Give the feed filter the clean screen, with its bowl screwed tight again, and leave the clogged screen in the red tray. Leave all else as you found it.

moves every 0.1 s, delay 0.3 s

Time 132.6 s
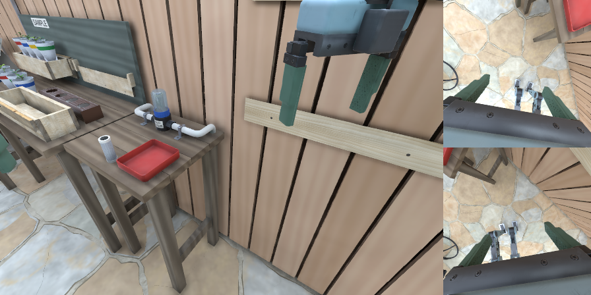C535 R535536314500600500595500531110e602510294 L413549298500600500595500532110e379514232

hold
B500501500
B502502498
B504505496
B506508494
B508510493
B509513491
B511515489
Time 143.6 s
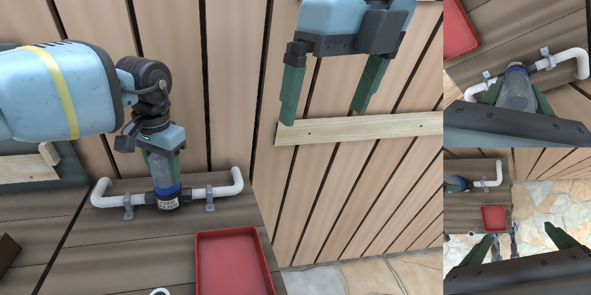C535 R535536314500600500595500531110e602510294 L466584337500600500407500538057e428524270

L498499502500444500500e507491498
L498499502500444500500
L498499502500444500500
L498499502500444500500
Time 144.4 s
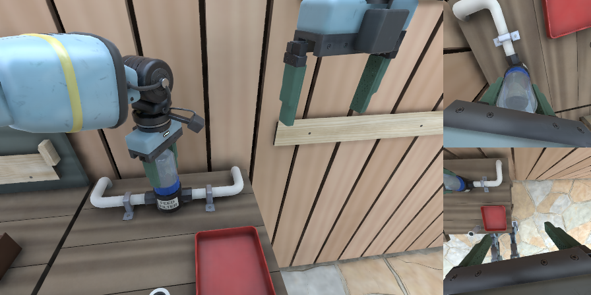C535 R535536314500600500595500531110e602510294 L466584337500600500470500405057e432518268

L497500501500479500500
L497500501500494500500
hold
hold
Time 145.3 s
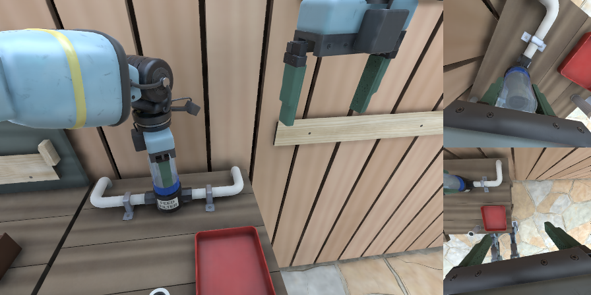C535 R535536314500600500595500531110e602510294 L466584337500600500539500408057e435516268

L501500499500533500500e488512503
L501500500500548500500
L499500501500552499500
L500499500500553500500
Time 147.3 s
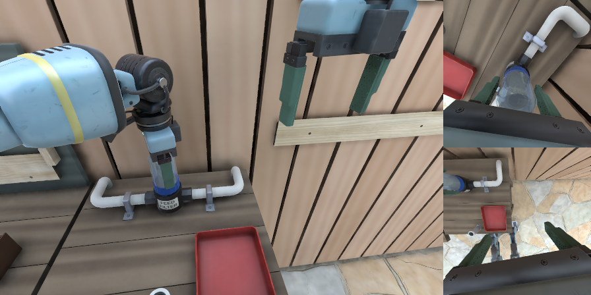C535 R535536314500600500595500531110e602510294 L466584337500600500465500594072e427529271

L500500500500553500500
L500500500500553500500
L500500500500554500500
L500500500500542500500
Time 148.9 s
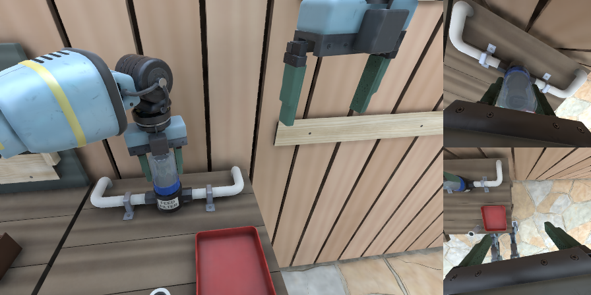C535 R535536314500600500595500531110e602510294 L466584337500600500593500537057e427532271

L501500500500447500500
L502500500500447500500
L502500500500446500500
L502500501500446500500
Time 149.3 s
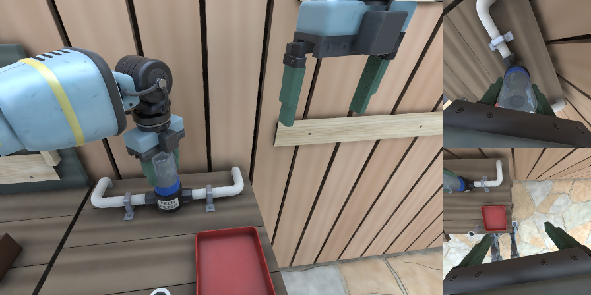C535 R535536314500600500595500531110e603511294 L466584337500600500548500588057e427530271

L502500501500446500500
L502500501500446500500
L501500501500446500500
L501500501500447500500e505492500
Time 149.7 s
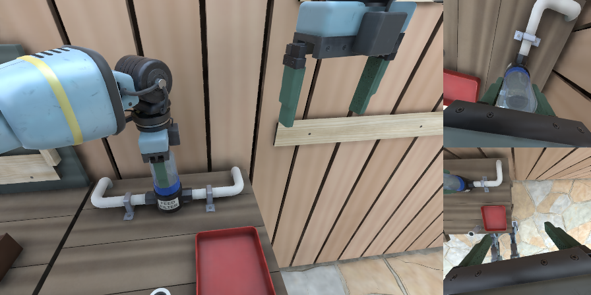C535 R535536314500600500595500531110e603511294 L466584337500600500472500596057e427529271

L501500501500447500500
L501500501500446500500
L501500501500446500500
L501500502500446500500
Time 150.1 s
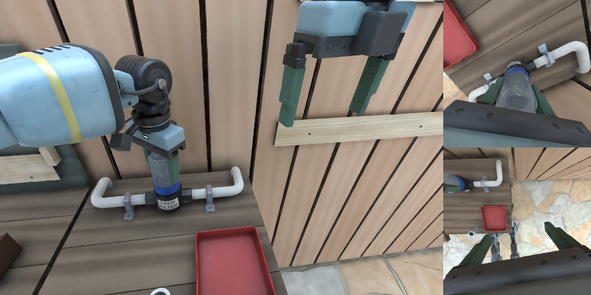C535 R535536314500600500595500531110e603511294 L466584337500600500412500547057e427527270

L501500502500446500500
L501500501500446500500
L500500501500446500500
L500500501500446500500
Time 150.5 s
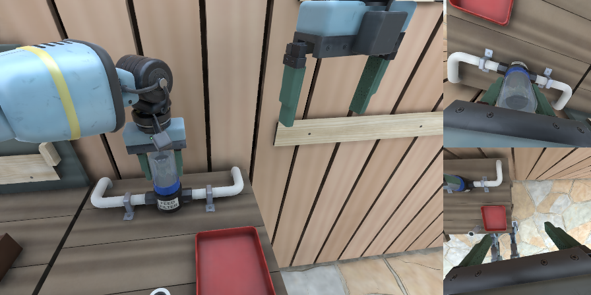C535 R535536314500600500595500531110e603511294 L466584337500600500404500471057e429524270

L500500501500447500500e507493499
L500500501500446500500
L500500501500447500500
L500500501500450500500
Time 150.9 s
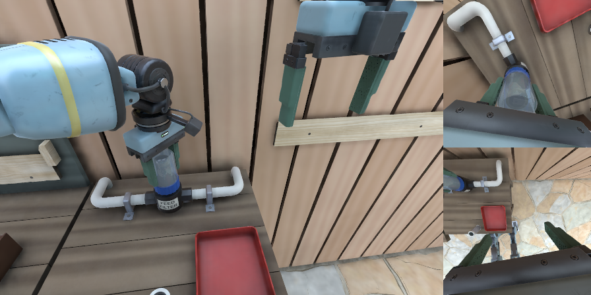C535 R535536314500600500595500531110e602511294 L466584337500600500454500411057e430522269

L500500501500469500500
L500500501500489500500
hold
hold
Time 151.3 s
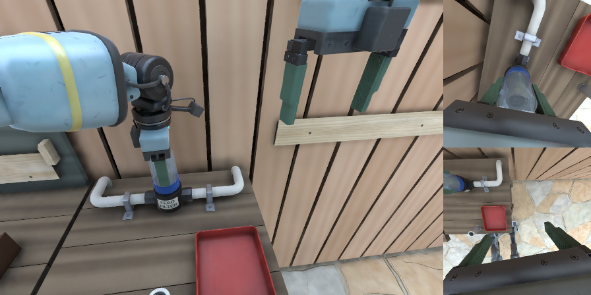C535 R535535314500600500595500531110e602510294 L466583337500600500529500404057e432519268

L500500500500500500515
hold
hold
hold
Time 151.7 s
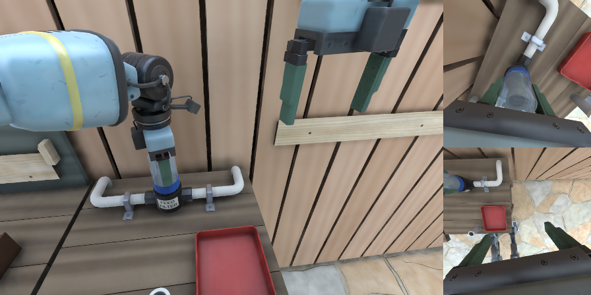C535 R535535314500600500595500531110e602510294 L466583337500600500539500408057e433519268

L500500500500504500500
L500500500500522500500
L500500500500542500500
L500500500500551499500
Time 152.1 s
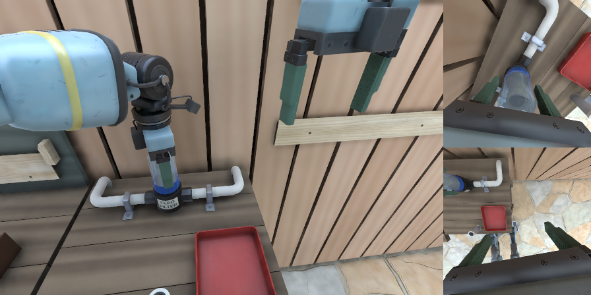C535 R535535314500600500595500531110e602510294 L466583337500600500539500408072e432518268

L500500500500553500500
L500501500500554500500e498503501
L500500500500553500500
L500500500500553500500
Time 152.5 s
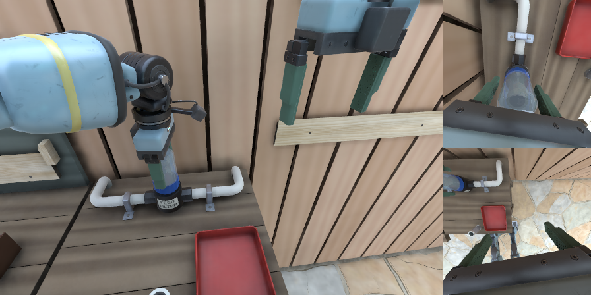C535 R535535314500600500595500531110e602510294 L467583337500600500489500401072e431520269

L500501500500553500500
L500500500500553500500
L500500500500553500500
L500500500500553500500
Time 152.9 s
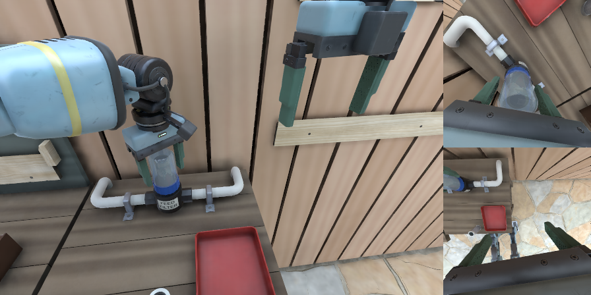C535 R535536314500600500595500531110e602511294 L466584337500600500421500439072e430523270

L500500500500553500500
L500500500500554500500
L500500500500553500500
L500500500500553500500
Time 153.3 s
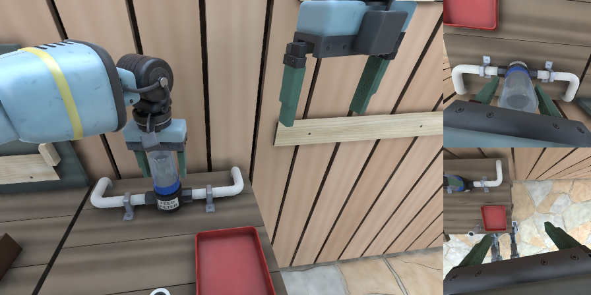C535 R535536314500600500595500531110e602511294 L466584337500600500401500513072e428526270

L500500500500554500500e499502500
L500500500500553500500
L500500500500553500500
L500500500500553500500
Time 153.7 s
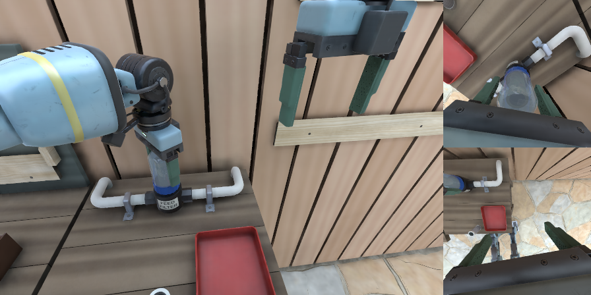C535 R535536314500600500595500531110e602511294 L466584337500600500439500579072e428528271

L500500500500553500500
L500500500500553500500
L500500500500554500500
L500500500500553500500
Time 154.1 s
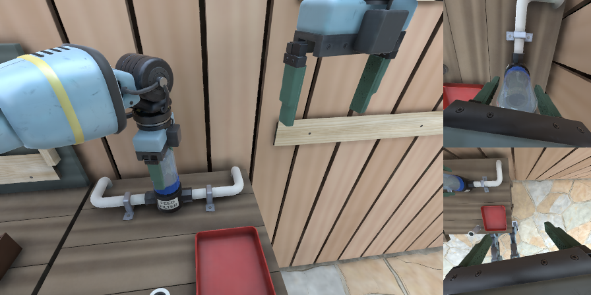C535 R535536314500600500595500531110e602510294 L466583337500600500514500599072e427530271

L500500500500549500500
Re500500500 L500500500500531500500e502499500
L500500500499512500500
L500500500500502500500
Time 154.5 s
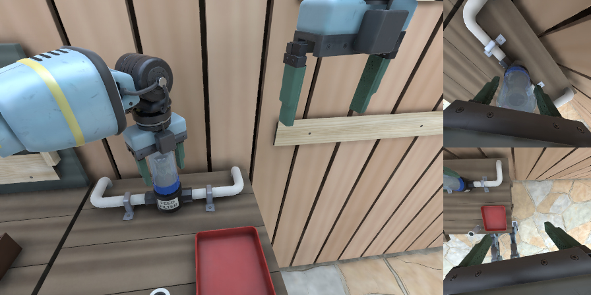C535 R535536314500600500595500531110e602510294 L467583337500600500580500560072e426532271

hold
hold
L500499501500500500460
L500500501500500500460
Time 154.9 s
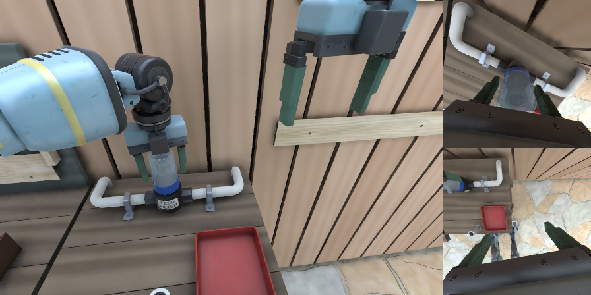C535 R535536314500600500595500531110e602510294 L466583337500600500594500534072e427531271

L500500500500500500460
L501500500500500500460
L501500500500496500490
L501500500500478500490
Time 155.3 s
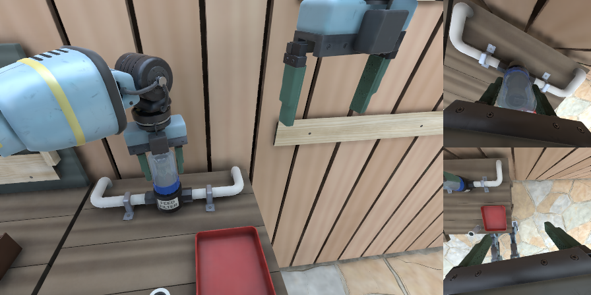C535 R535536314500600500595500531110e602510294 L466583337500600500594500535057e427531271

L501500500500458500490
L501500500500449500500
L501500500500447500500
L502500500500446500500
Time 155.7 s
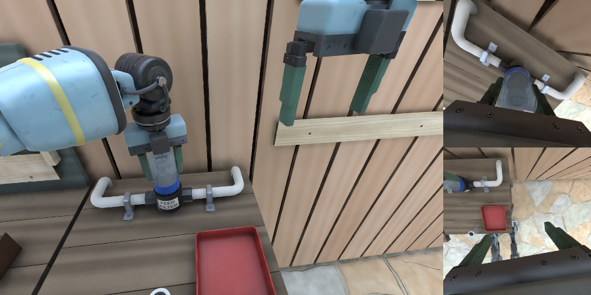C535 R535536314500600500595500531110e603510294 L466583337500600500588500547057e427531271

L502500500500446500500
L502500500500447500500e503493499
L502500501500447500500
L502500501500447500500
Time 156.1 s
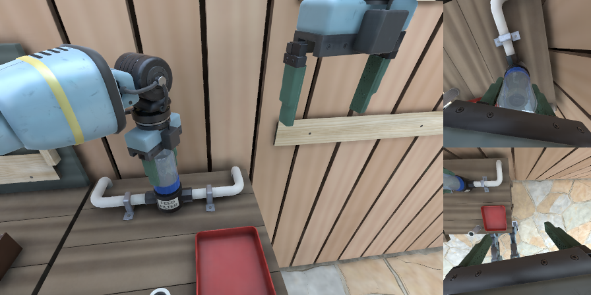C535 R535536314500600500595500531110e603510294 L466583337500600500530500595057e427530271

L502500501500447500500
L502500501500446500500
L502500501500446500500
L501500501500447500500
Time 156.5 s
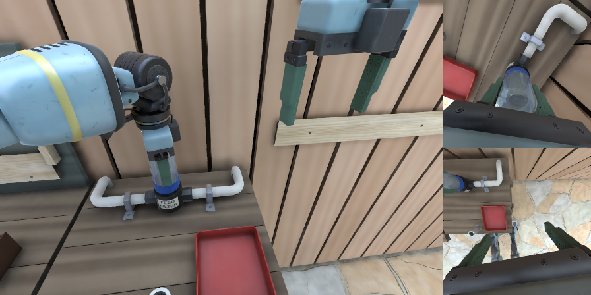C535 R535535314500600500595500531110e603510294 L466583337500600500454500589057e428527270

L501500502500447500500
L501500502500446500500e505493499
L501500502500446500500
L501500502500446500500
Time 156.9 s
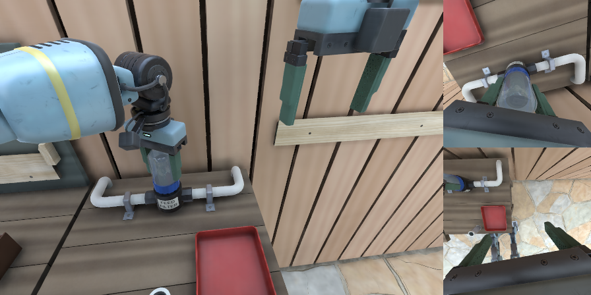C535 R535535314500600500595500531110e602510294 L466583336500600500404500529057e428526270

L501500502500446500500
L500500501500446500500
L500500501500447500500
L500500501500447500500
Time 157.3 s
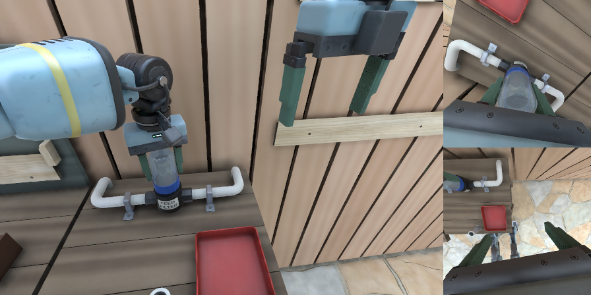C535 R535536314500600500595500531110e603511294 L466583337500600500412500452057e429524270

L500500501500446500500e506492498
L500500501500446500500
L500500501500450500500
L500500501500469500500
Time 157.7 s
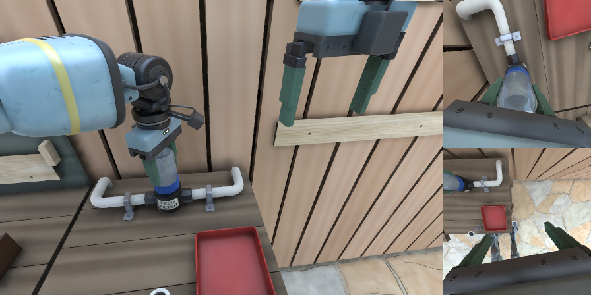C535 R535536314500600500595500531110e602510294 L466583337500600500472500404057e430522269

L500500500500489500500
hold
hold
L500500500500500500515
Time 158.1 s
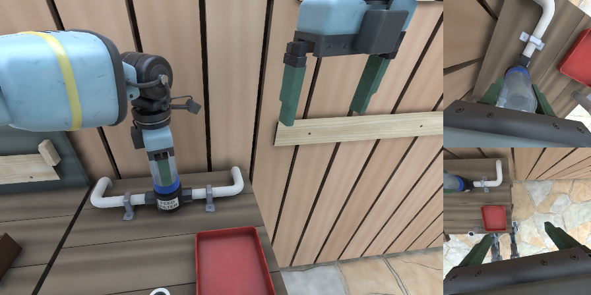C535 R535536314500600500595500531110e602510294 L466583337500600500537500407057e432519268

hold
hold
hold
L500500500500504500500
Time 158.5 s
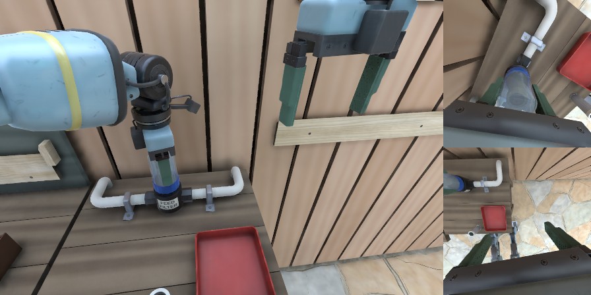C535 R535536314500600500595500531110e602510294 L466583337500600500539500408065e432519268

L500500500500522500500
L500500500500541500500
L500500500500551500500
L500501500500553500500
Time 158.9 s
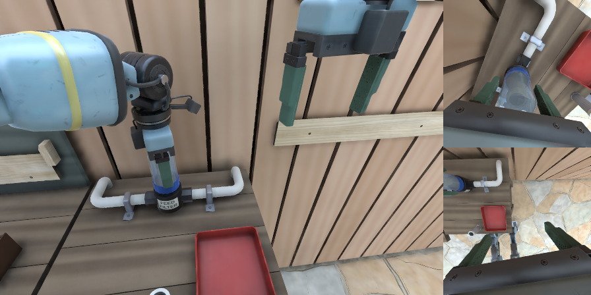C535 R535536314500600500595500531110e602510294 L466583337500600500533500406072e432519268

L500501500500554500500
L500500500500554500500
L500500500500553500500
L500500501500553500500e499503500
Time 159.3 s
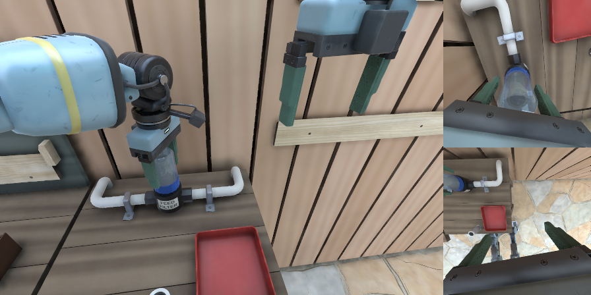C535 R535536314500600500595500531110e602510294 L467583337500600500460500408072e430521269

L500500500500553500500
L500500500500553500500
L500500500500553500500
L500500500500553500500
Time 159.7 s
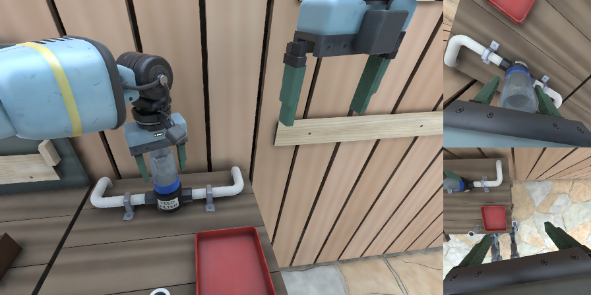C535 R535536314500600500595500531110e602510294 L466583337500600500407500464072e429524270

L500500500500553500500
L500500500500554500500
L500500500500554500500
L500500500500553500500
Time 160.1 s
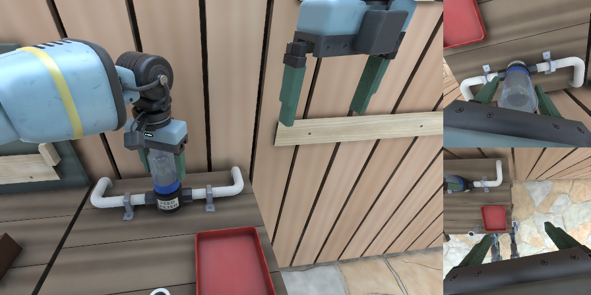C535 R535536314500600500595500531110e602510294 L466583337500600500409500541072e428526270

L500500500500553500500e499502500
L500500500500553500500
L500500500500553500500
L500500500500553500500
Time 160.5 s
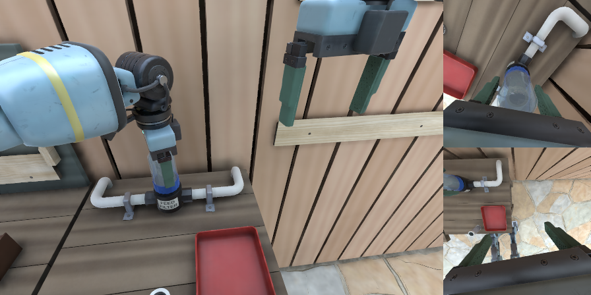C535 R535536314500600500595500531110e602510294 L466583337500600500465500594072e428529271

L500500500500553500500
L500500500500554500500
L500500500500553500500
L500500500500549500500e500500500
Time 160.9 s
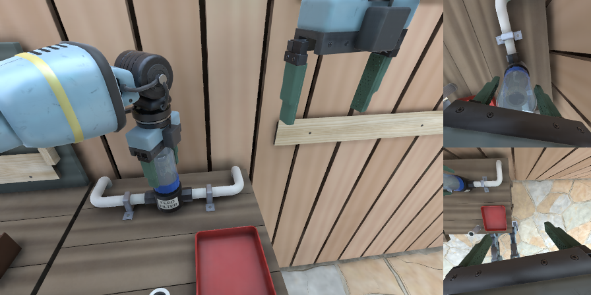C535 R535535314500600500595500531110e602510294 L466582337500600500542500591072e427529271

L500500500500532500500
hold
hold
hold
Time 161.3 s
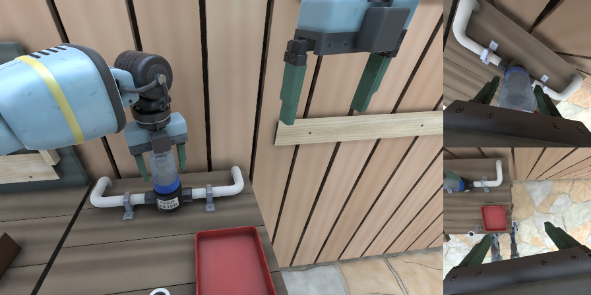C535 R535535314500600500595500531110e602510294 L466582337500600500592500539072e426531271

L500500500499500500460
L500500500500500500460
L500500500500500500460
L501500500500500500460
L501500500500500500490
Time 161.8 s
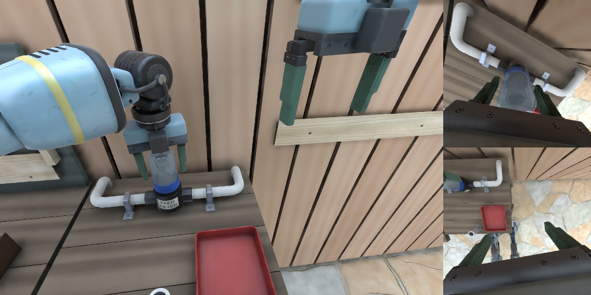C535 R535535314500600500595500531110e602510294 L466582337500600500594500535069e427531271

L501500500500500500490
L501500500500488500490
L501500500500467500500
L501499500500452500500
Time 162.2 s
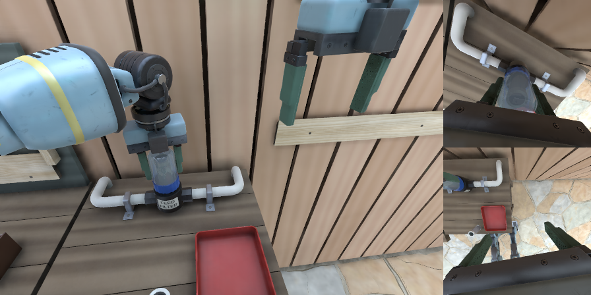C535 R535535314500600500595500531110e602510294 L466582337500600500594500535057e427531271

L501499500500447500500
L501499500500447500500
L501499500500446500500
L501499500500446500500
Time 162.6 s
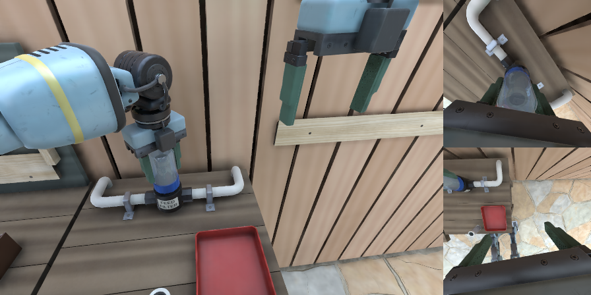C535 R535535314500600500595500531110e603510294 L466582337500600500565500576057e427530271

L501498501500447500500e503494499
L501498501500447500500
L501498501500446500500
L501498501500446500500
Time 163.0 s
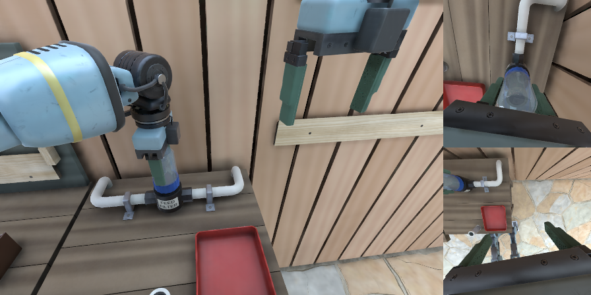C535 R535535314500600500595500531110e602510294 L466582337500600500491500600057e427529271

L501498501500447500500
L501497501500447500500e505491499
L501497501500446500500
L501497501500446500500
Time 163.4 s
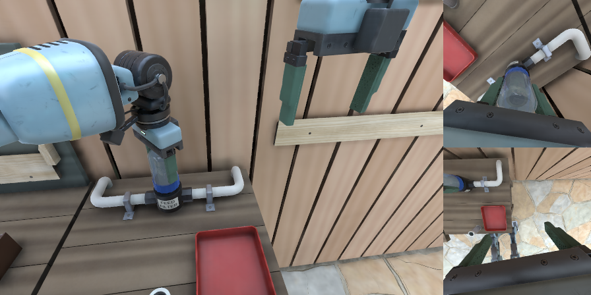C535 R535536314500600500595500531110e602510294 L466582337500600500423500564057e427527270

L501497501500447500500
L501497501500446500500
L501496501500446500500
L501496501500446500500
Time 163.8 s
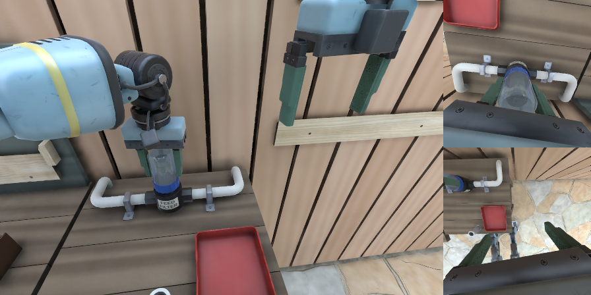C535 R535536314500600500595500531110e603510294 L466582337500600500400500490057e428525270

L501496501500447500500
L500496501500447500500
L500496501500446500500e507491498
L500495501500446500500
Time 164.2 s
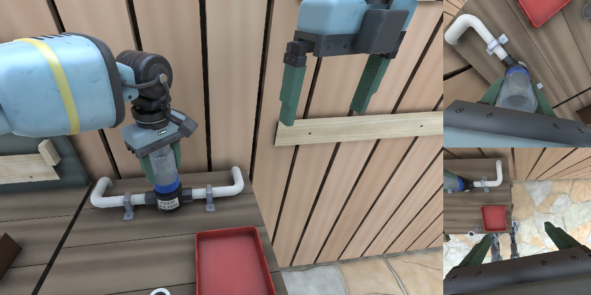C535 R535536314500600500595500531110e603510294 L466582337500600500437500422057e429523269

L500495501500447500500
L500495501500458500500
L500498500500479500500
hold
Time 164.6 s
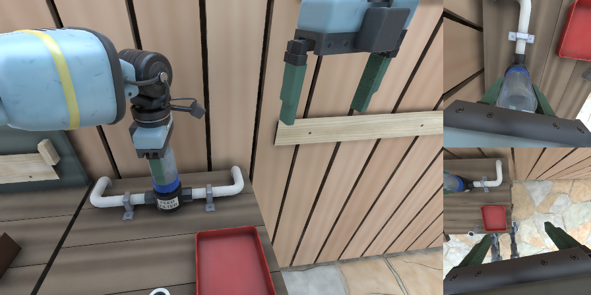C535 R535535314500600500595500531110e602510293 L466581337500600500511500401057e431519268

hold
R500500500500500500460 L500490500
R500500500500500500460 L500478500
R500500500500500500460 L500469500
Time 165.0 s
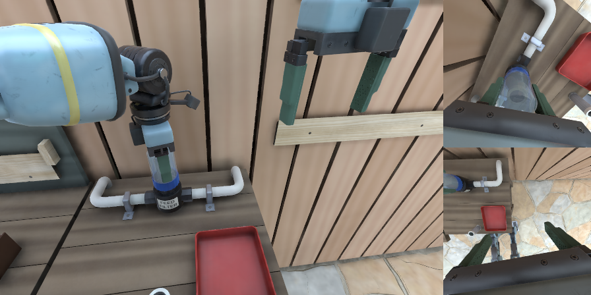C535 R535535314500600500595500531110e602510294 L466580337500600500539500408057e432518268

R500500500500500500464 L500467500
L500466500
R498501500 L500466499
R490503503 L495467497
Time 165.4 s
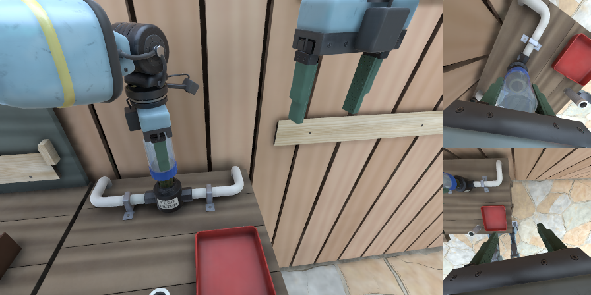C535 R535535314500600500595500531074e602510294 L466571337500600500538500408057e434515267

R479507506 L487470494
R467511510 L472481489
R458514513e466496514 L459493483
R453516515e462496513 L453500479
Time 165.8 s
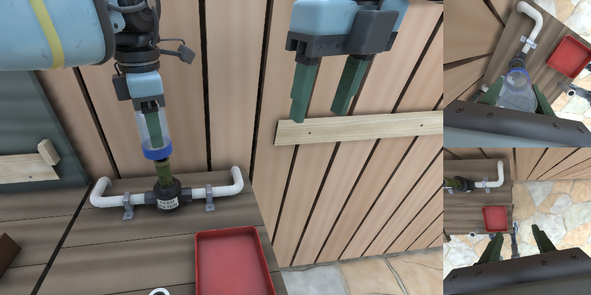C535 R532536315500600500595500531060e601510294 L465556336500600500538500408057e436511265

R453516515 L453500479e452494479
R453516515 L453500479e454500480
R453515515 L454499479e456505481
R453516514 L455499480
